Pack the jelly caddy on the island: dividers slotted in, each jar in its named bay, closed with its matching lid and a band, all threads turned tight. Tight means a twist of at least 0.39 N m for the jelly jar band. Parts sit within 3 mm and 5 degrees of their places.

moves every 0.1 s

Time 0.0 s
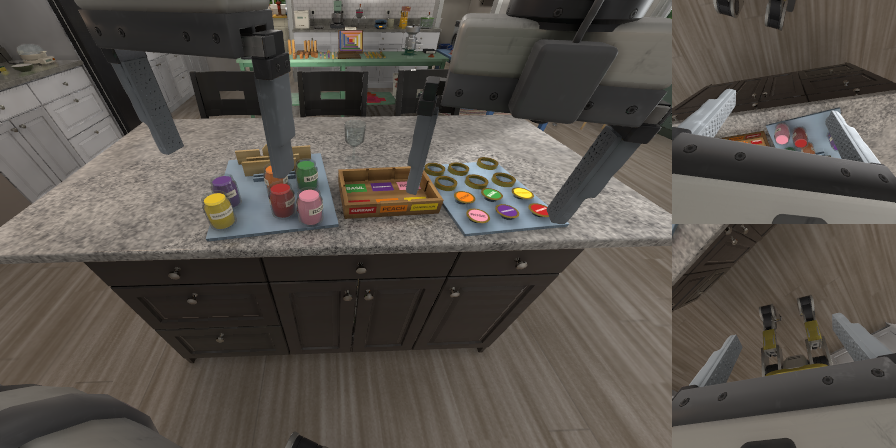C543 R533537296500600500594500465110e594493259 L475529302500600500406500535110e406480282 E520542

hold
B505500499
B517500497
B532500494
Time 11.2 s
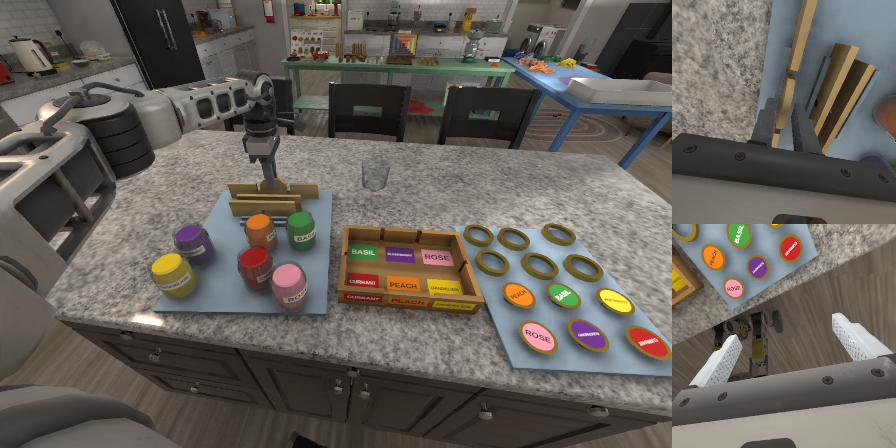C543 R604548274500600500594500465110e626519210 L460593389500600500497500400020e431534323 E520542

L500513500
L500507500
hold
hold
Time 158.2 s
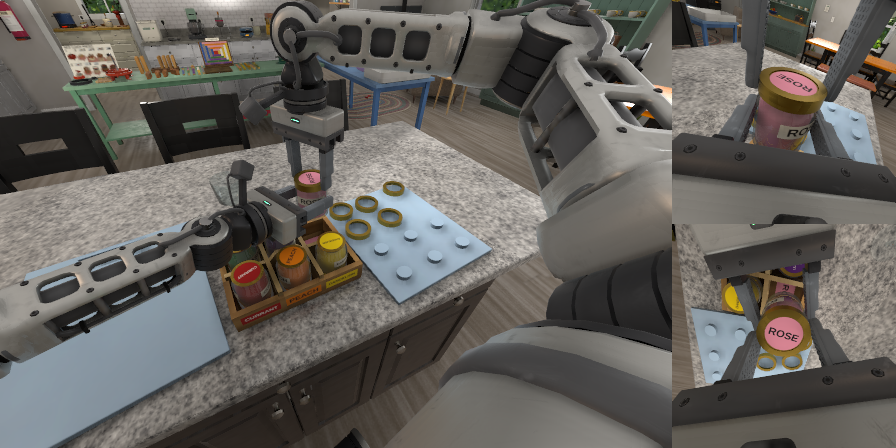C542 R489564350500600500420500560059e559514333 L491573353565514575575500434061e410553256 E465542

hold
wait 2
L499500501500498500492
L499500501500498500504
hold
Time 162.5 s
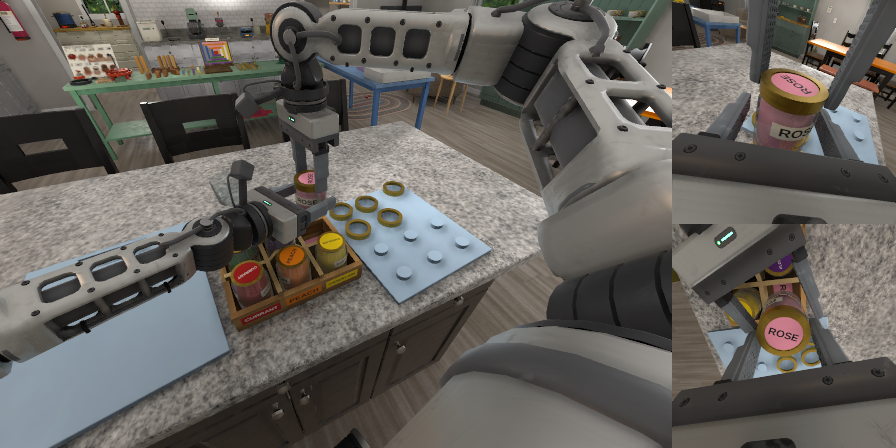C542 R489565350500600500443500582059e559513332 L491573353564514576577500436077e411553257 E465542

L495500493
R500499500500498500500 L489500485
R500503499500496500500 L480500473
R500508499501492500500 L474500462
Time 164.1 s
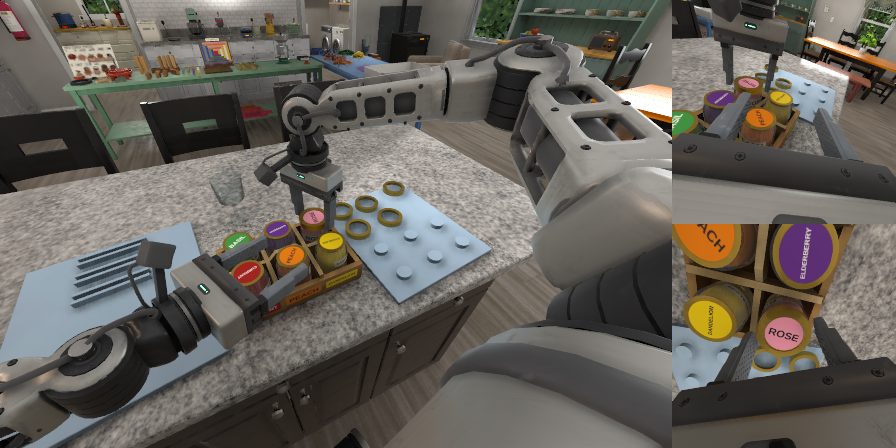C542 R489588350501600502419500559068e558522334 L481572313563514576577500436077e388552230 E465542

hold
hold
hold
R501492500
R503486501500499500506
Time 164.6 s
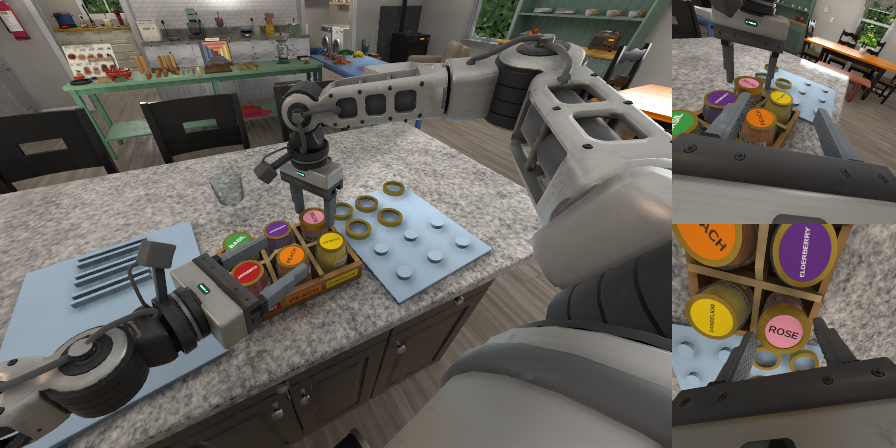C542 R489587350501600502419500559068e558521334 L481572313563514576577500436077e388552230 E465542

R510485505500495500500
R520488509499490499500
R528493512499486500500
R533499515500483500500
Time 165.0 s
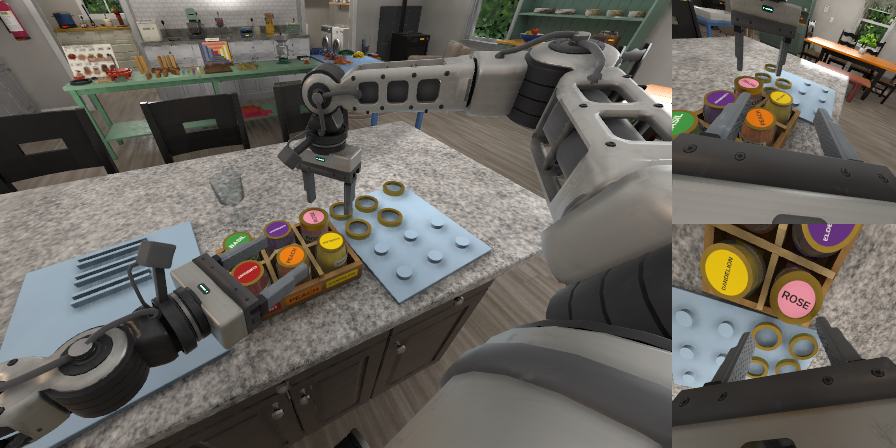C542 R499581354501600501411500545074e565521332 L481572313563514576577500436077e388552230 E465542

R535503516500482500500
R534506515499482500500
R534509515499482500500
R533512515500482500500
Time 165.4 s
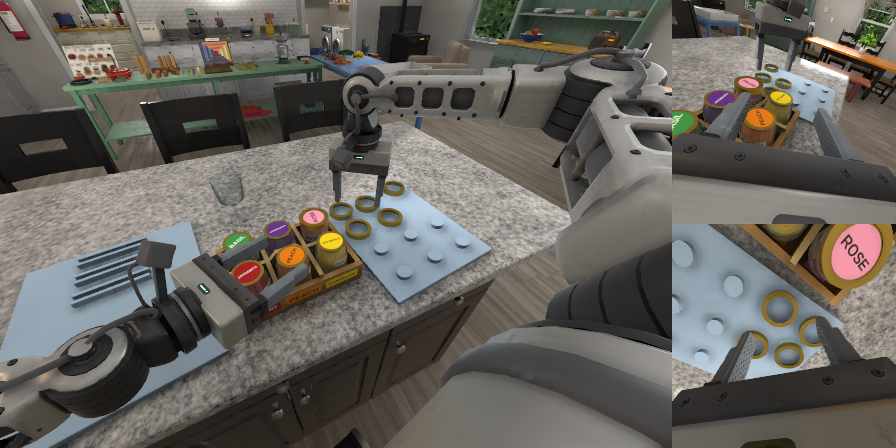C542 R514584361500600501402500519074e576524328 L481572313563514576577500436077e388552230 E465542

R532514515500482500500
R532516514499482500500
R532517514499482500500
R530517514500483500500
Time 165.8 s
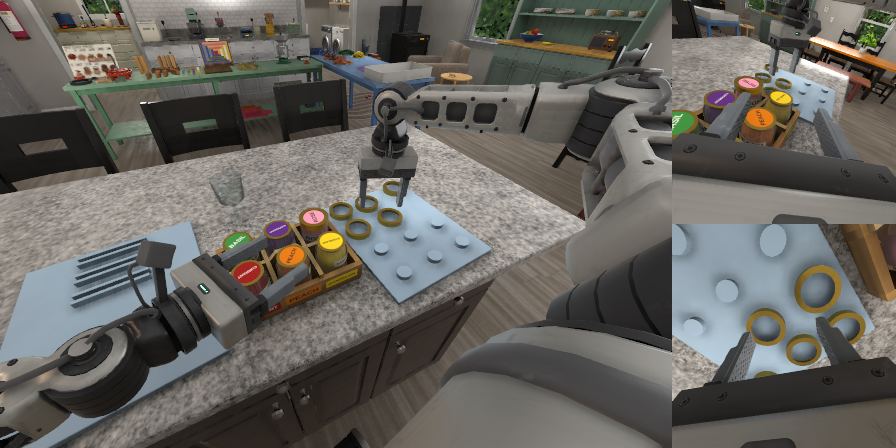C542 R526591367500600500400500496074e584528324 L481572313563514576577500436077e388552230 E465542

R524513511500486500500
R517509507500490500500
R508504504
R502501501
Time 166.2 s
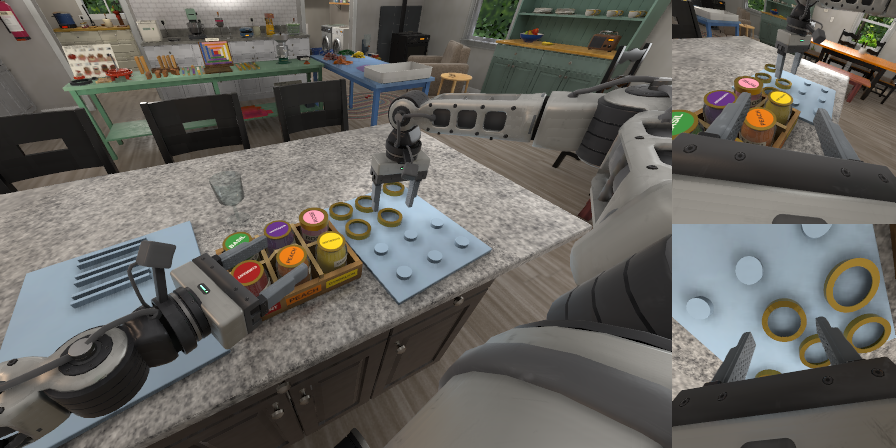C542 R534595370500600500402500480074e587530323 L481572313563514576577500436077e388552230 E465542

hold
hold
R500504500e498497501
R500509500
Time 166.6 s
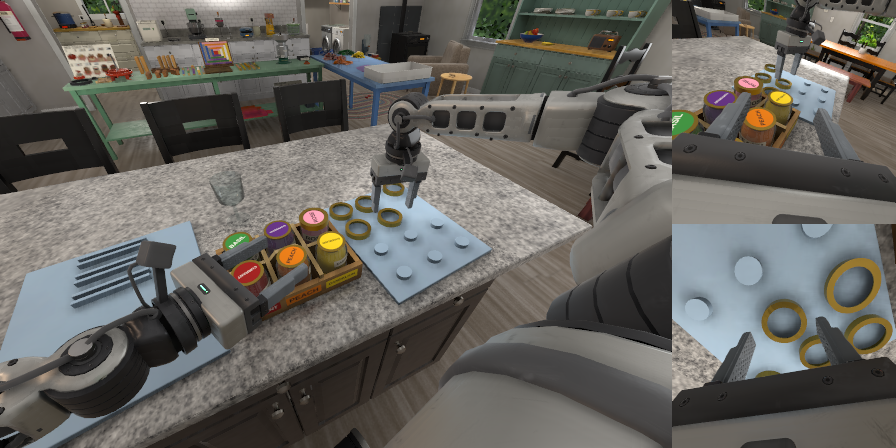C542 R534596370500600500402500481074e587529323 L481572313563514576577500436077e388552230 E465542

R500514501
R500519500
R500517500
R500511500
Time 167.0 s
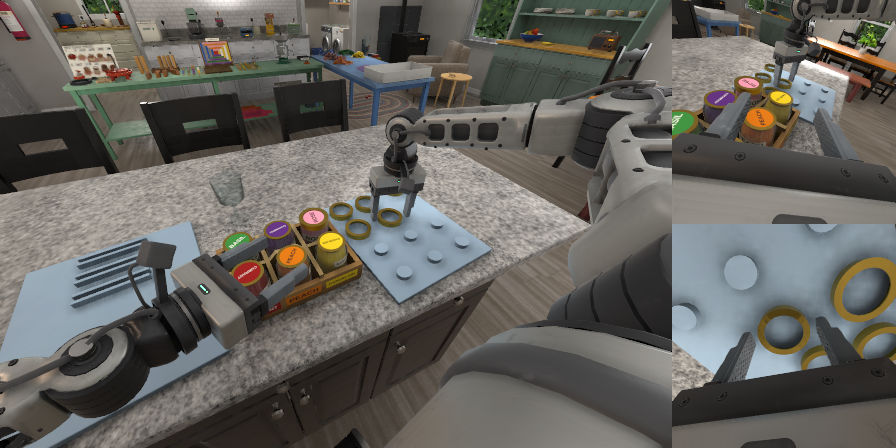C542 R533603370500600500402500481074e586530323 L481573313563514576577500436077e388552230 E465542

R500505500
R500502500
hold
hold
R500500500500500500472
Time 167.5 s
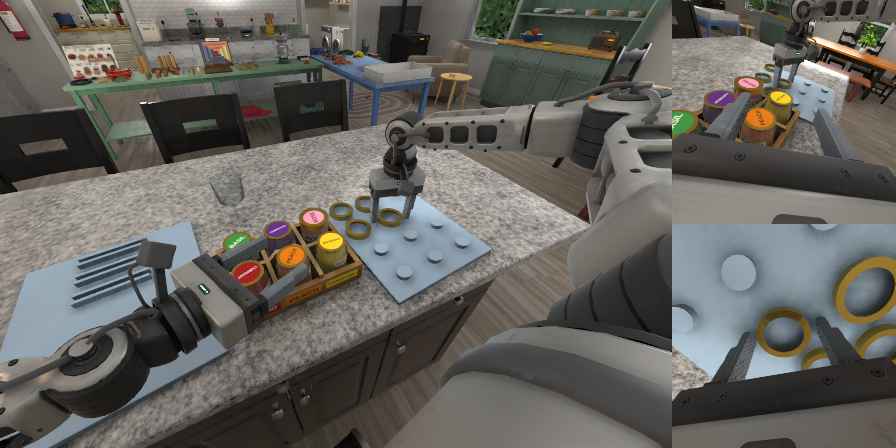C542 R533604370500600500402500481074e586531324 L481572313563514576577500436077e388552230 E465542

hold
hold
hold
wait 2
R500492499500499500500
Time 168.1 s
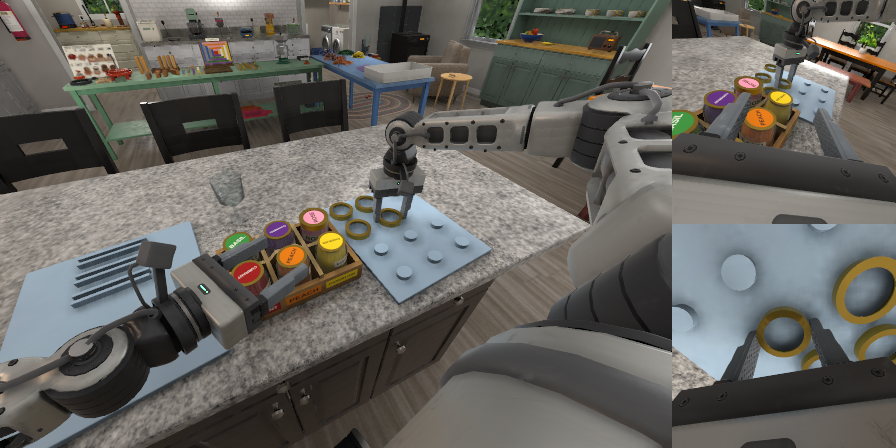C542 R533604370500600500402500481060e586531324 L481572313563514576577500436077e388552230 E465542

R499484498500497500500
R496480496500492500500
R492481492500487500500
R490486490500484500500
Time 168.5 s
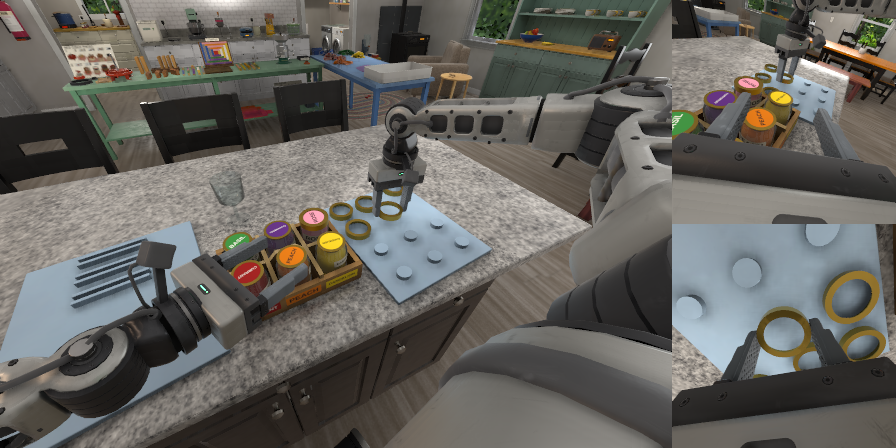C542 R532596368500600500405500470060e587529323 L481572313563514576577500436077e388552230 E465542

R489490489500482500500
R489492489500481500500
R489492489500482500500
R489492488500482500500
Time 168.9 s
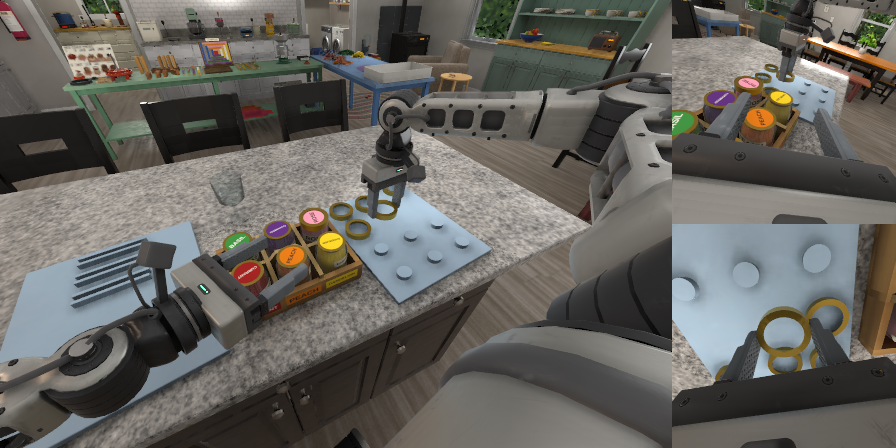C542 R528593364500600500415500448060e586529323 L481572313563514576577500436077e388552230 E465542

R489491488499482500500
R489491489499482500500
R489492489500481500500
R489492488500481500500e498495501
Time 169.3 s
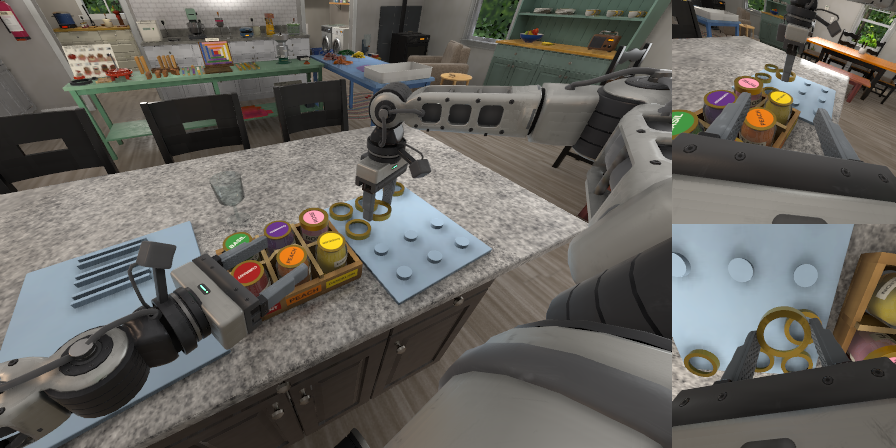C542 R522589358500600500435500424060e585528324 L481572313563514576577500436077e388552230 E465542

R489492488500482500500e496494502
R489492489500482500500e496494502
R489492489500482500500
R490492489500482500500
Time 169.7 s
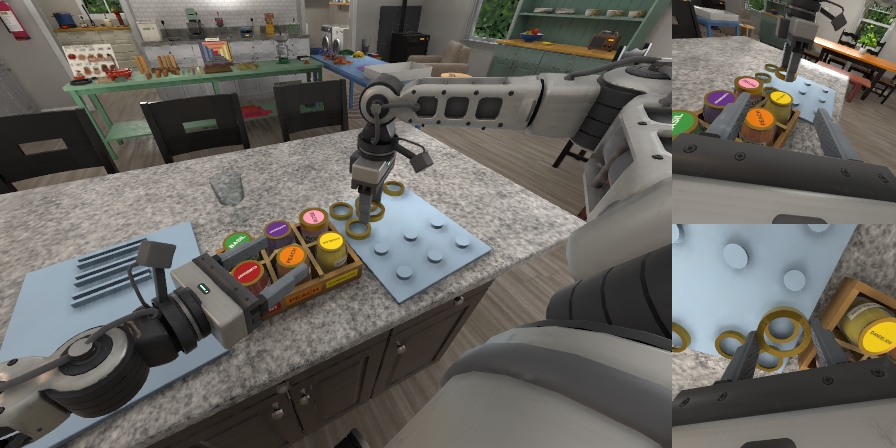C542 R517585353500600500458500409060e583525325 L481572313563514576577500436077e388552230 E465542

R489493488500482500500
R489493488499482500500
R489493489499482500500
R489494489500482500500
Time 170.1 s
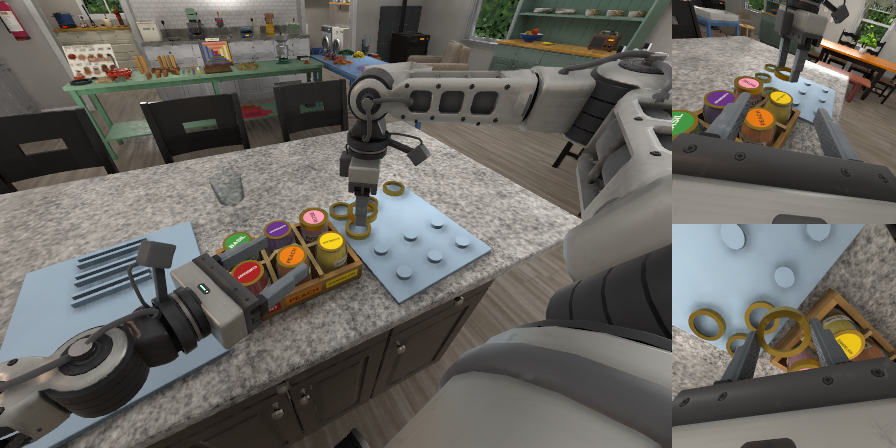C542 R513582348500600500485500401060e581524326 L481572313563514576577500436077e388552230 E465542

R488496488500481500500
R488497487500481500500
R488499487500482500500
R488500487500482501500
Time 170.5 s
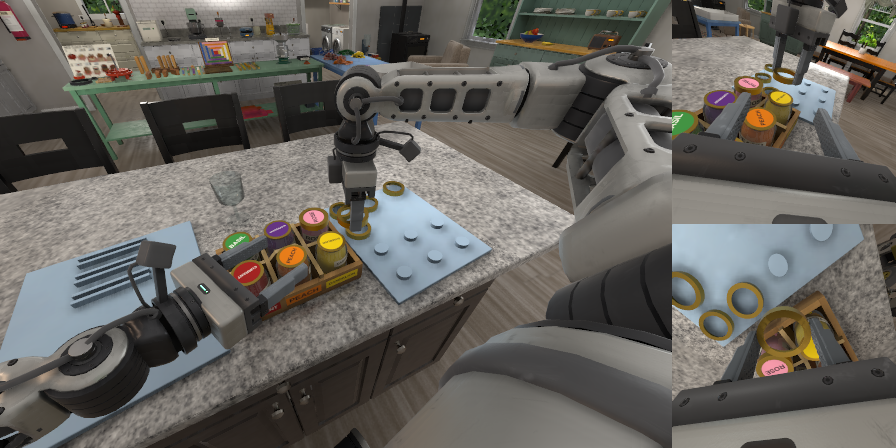C542 R507581343500600500513500401060e578523328 L481572313563514576577500436077e388552230 E465542

R488500487500482501500
R488500487500482500500
R488500487500482500500
R488499487499482500500e489494504
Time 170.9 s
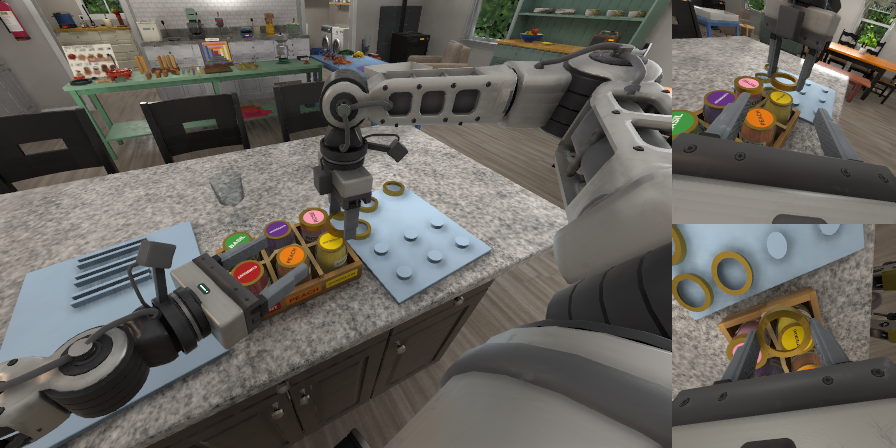C542 R502581337500600500540500408060e574523329 L481572313563514576577500436077e388552230 E465542

R488499488500482500500
R490500490500486500500
R494501493500490500500
R497500496
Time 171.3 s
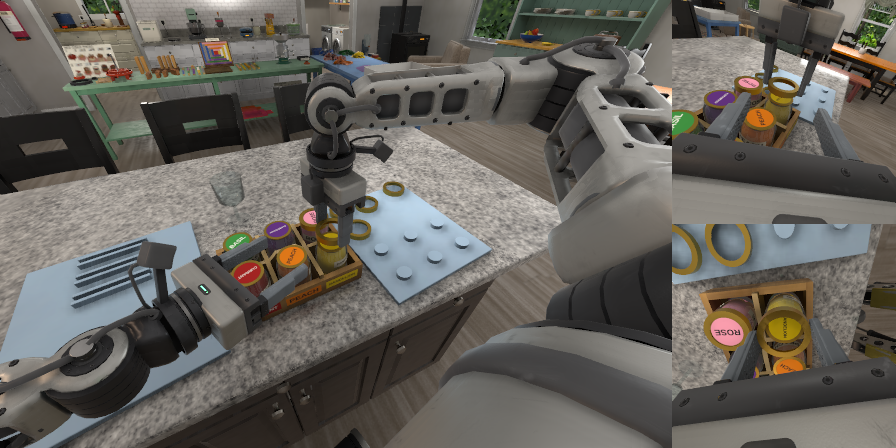C542 R498581333500600500557500418060e570522331 L481573313563514576577500436077e388552230 E465542

R499499499500498500500
hold
hold
R500504500
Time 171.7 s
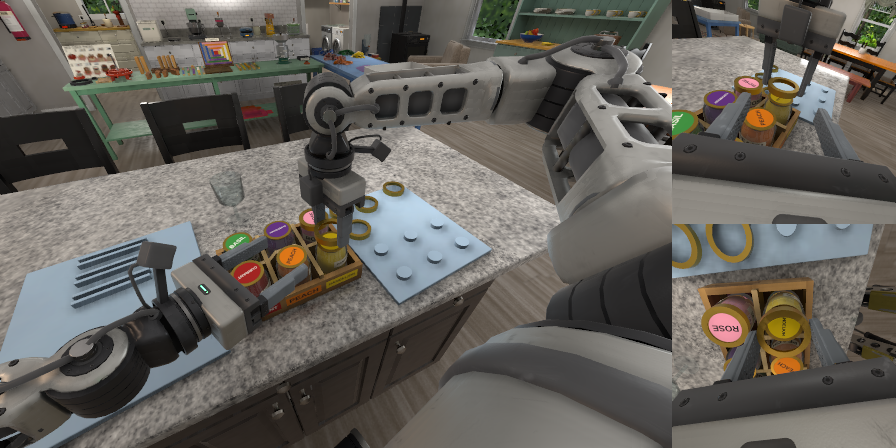C542 R498581333500600500560500420060e570522331 L481573313563514576577500436077e388552230 E465542

R500508500
R500510500
R500510501
R500509501
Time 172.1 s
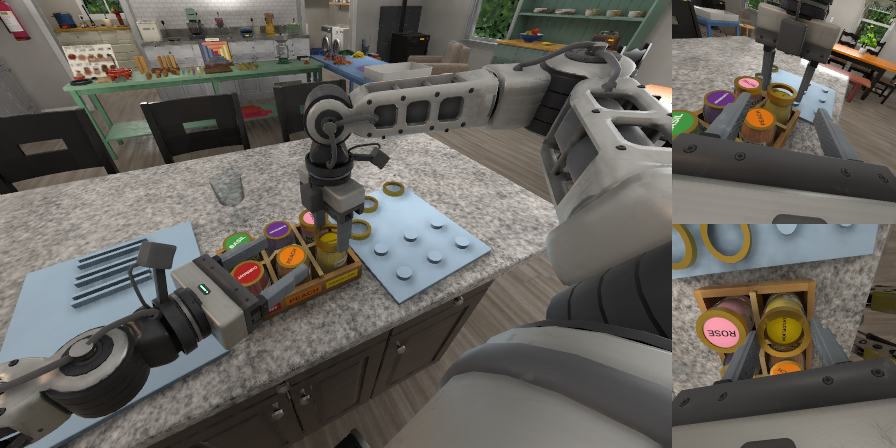C542 R498584333500600500560500420060e570523331 L481573313563514576577500436077e388552230 E465542

R500507500
R500506500
R500505500
R500504500
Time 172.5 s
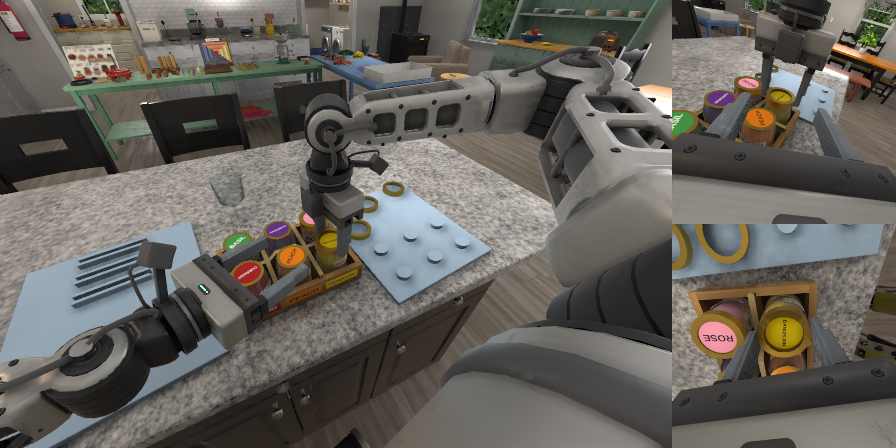C542 R498587333500600500560500420060e569524331 L481573313563514576577500436077e388552230 E465542

hold
hold
R500504500500508500500
R500504500500518500500
R500504500500532500500
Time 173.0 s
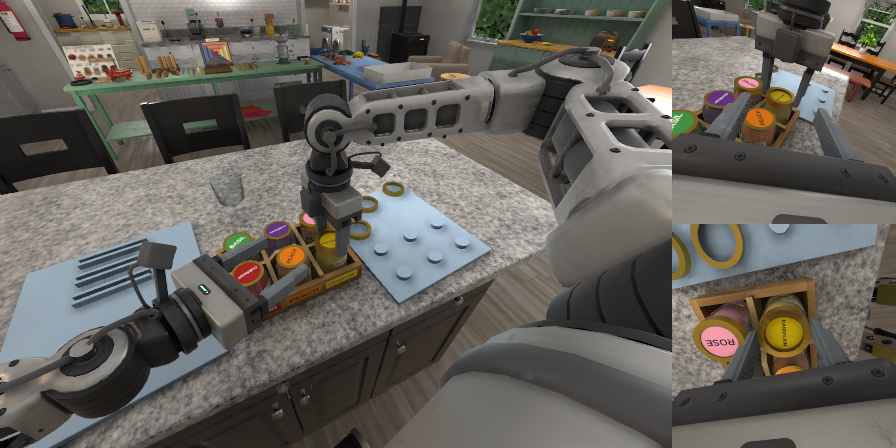C542 R498587333500600500553500415060e569524332 L481573313563514576577500436077e388552230 E465542

R500504500500545500500e499499500
R500504500500552500500e499499500
R500504500500554500500e500499500
R500504500500554500500e500499500
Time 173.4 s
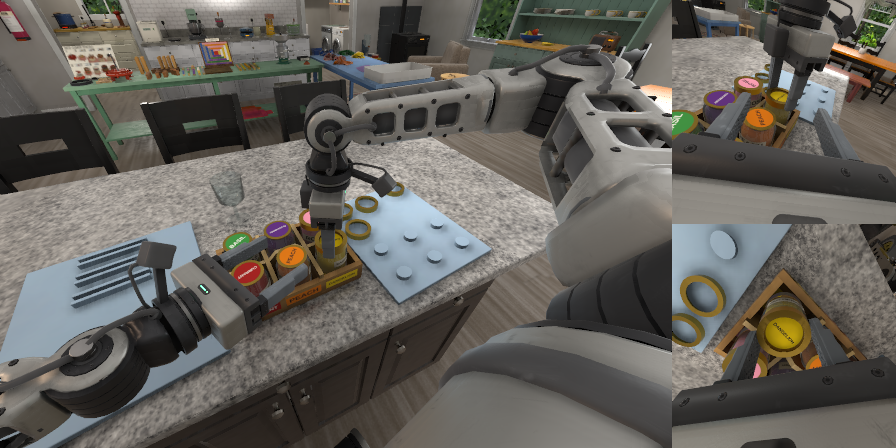C542 R498587333500600500490500400060e569523331 L481573313563514576577500436077e388552231 E465542

R500504500500554500500e500500500
R500504500500554500500
R500504500500555500500
R500505500500555500500e499499500
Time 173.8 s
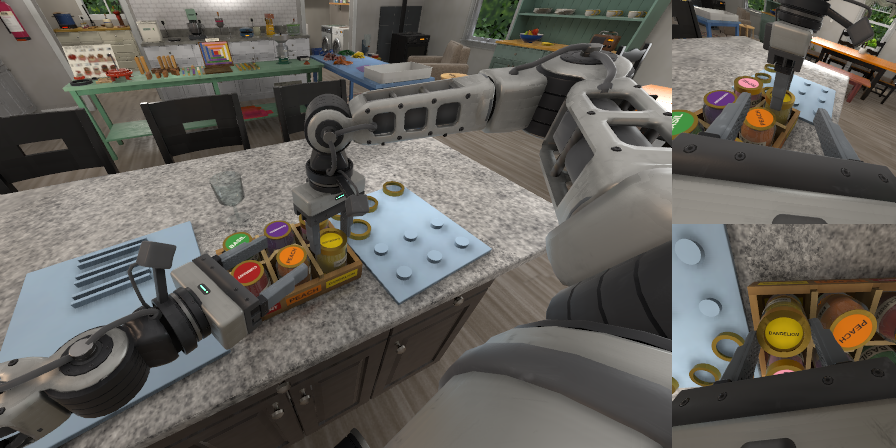C542 R498587333500600500422500437060e569523331 L481572313563514576577500436077e388552231 E465542

R500505500500554500500e499498500
R500505500500554500500e499499500
R500505500500555500500
R500505500500555500500
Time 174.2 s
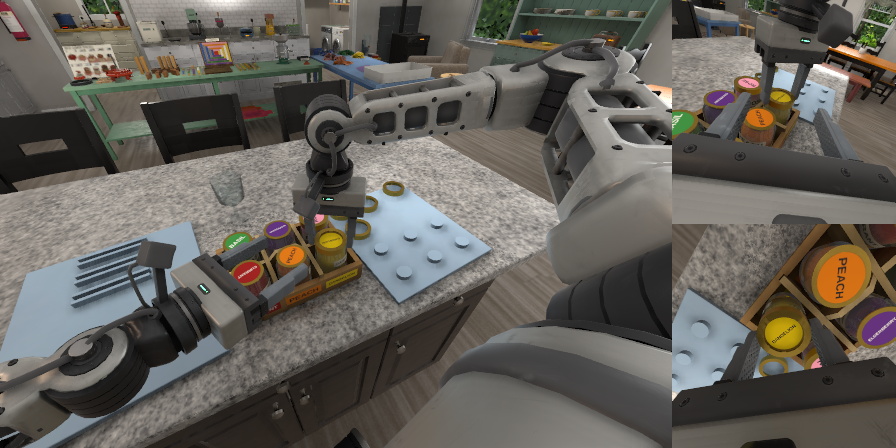C542 R498587333500600500401500512060e569522331 L481572313563514576577500436077e388552231 E465542

R500505500500554500500
R500505500500553500500e499498500
R500505500500550500500
R500505500500538500500
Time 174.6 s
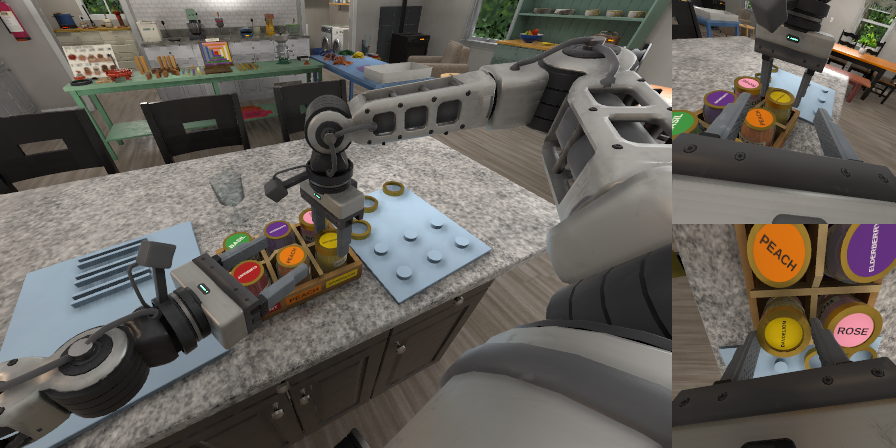C542 R498587333500600500445500584060e569522331 L481572313563514576577500436077e388552231 E465542

R500505500500525500500
R500505500500513500500
R500505500500505500500
hold
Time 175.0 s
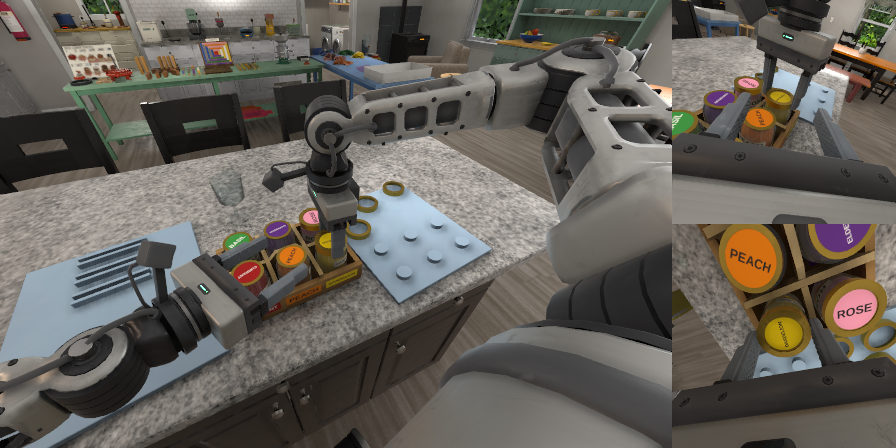C542 R498587333500600500466500594060e569522331 L481572313563514576577500436077e388552231 E465542

hold
R500498500
R500491500500498500500
R500482500500493500500
R500474500500488500500
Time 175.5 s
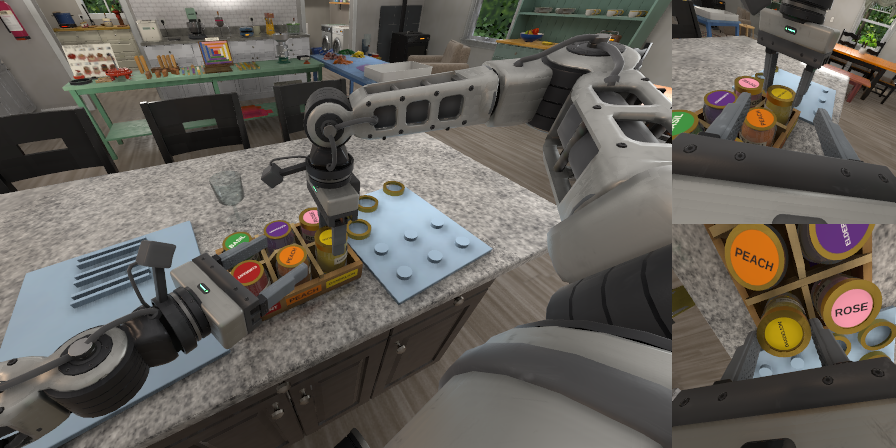C542 R498584333500600500462500593060e569521331 L481572313563514576577500436077e388551230 E465542

R500471501500484500500
R499469501500483500500
R499469500500483500500
R500470499500483500500
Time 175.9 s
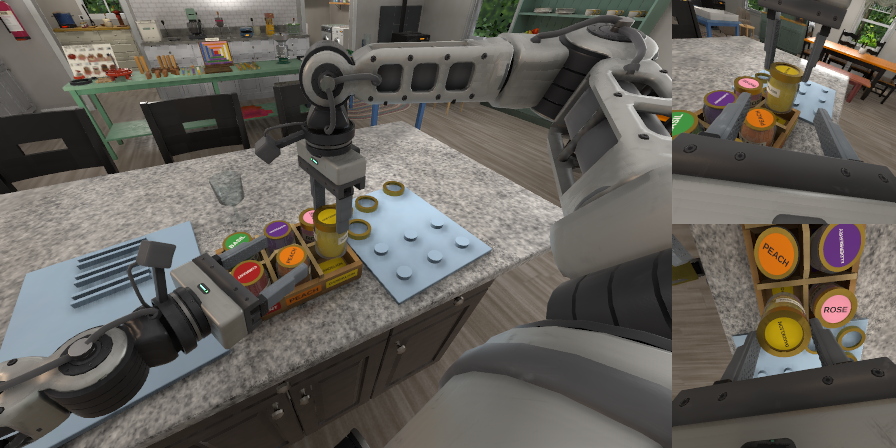C542 R498571333500600500441500580060e570517330 L481572313563514576577500436077e388552230 E465542

R500476499500486500500
R500483500500489500500e500492498
R500492501500488500500e500495499
R500497500500482500500e501499500
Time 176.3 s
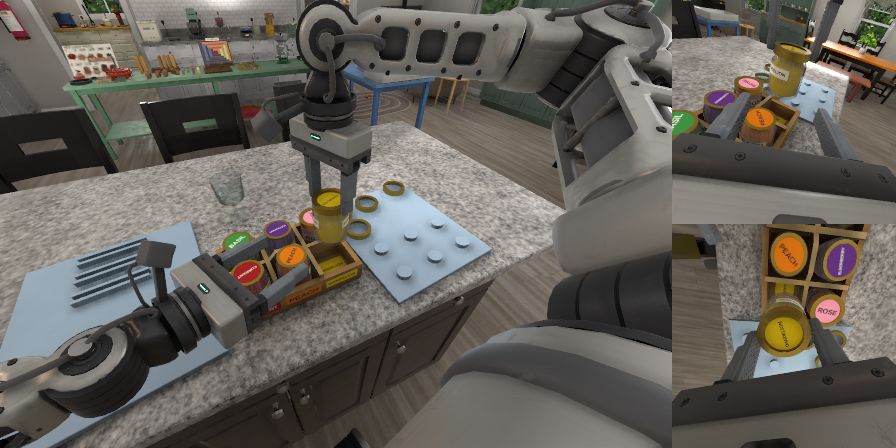C542 R498564333500600500428500569060e570514329 L481572313563514576577500436077e388551230 E465542

R500499500500469500500
R500499500500457500500
R500499500500451500500
R500499500500448501500e501502500
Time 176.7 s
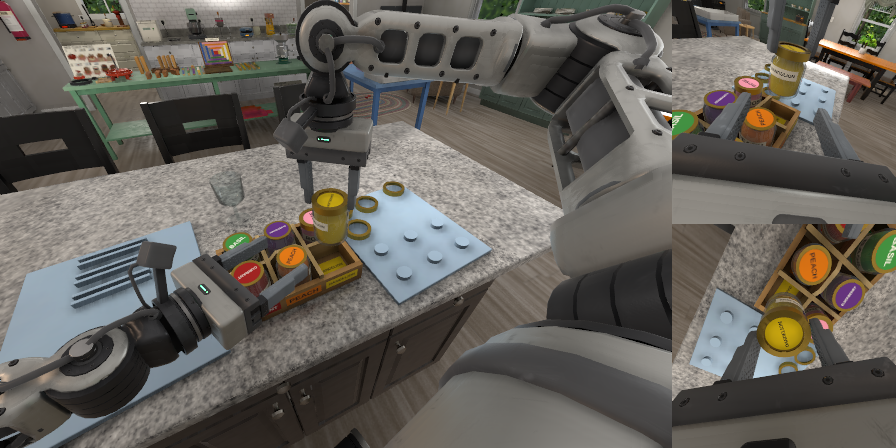C542 R498564333500600500401500515060e569516330 L481573313563514576577500436077e388552230 E465542

R500499500500447501500
R500499500500447500500
R500499500500447500500
R500499500500447500500
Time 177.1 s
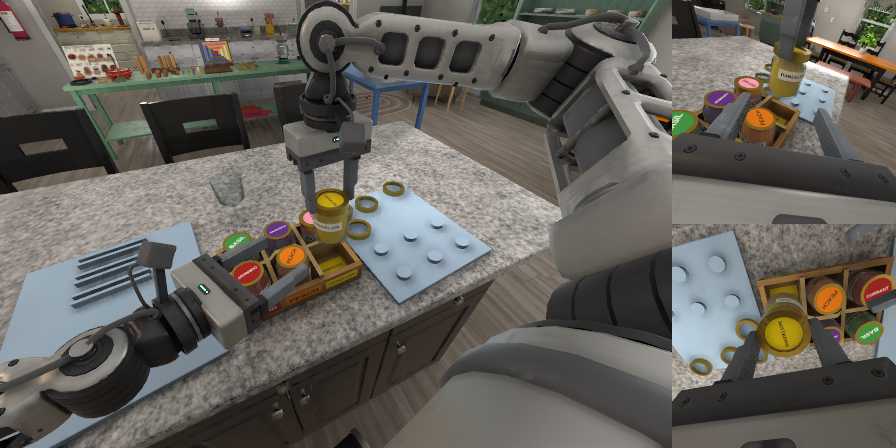C542 R498564333500600500420500440060e569518330 L481573313563514576577500436077e388552230 E465542

R500499499500447500500e500500500
R500499499500447500500
R500498500500447501500
R500499500500447500500 L501500500500500500497
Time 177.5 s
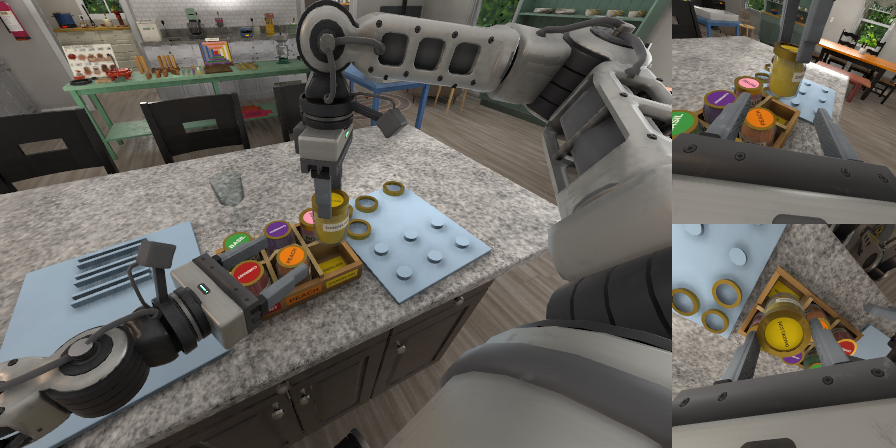C542 R498564333500600500487500401060e569519330 L481572313563514576577500436077e388552230 E465542

R500499500500447500500 L504500504
R500499500500447500500e500500500 L508500510
R500499500500448500500 L515500518
R500498500500447500500 L521500524
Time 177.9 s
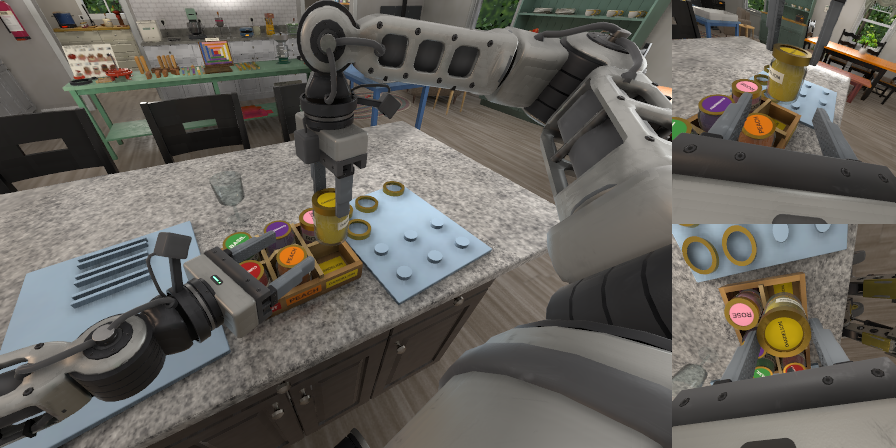C542 R498564333500600500561500421060e569520331 L484572317563514576577500436074e391552236 E465542

R500499500500447500500 L523500528
R500499500500447500500 L523500529
R500499499500448500500e500500500 L523500528
R500499499500452500500 L522500526
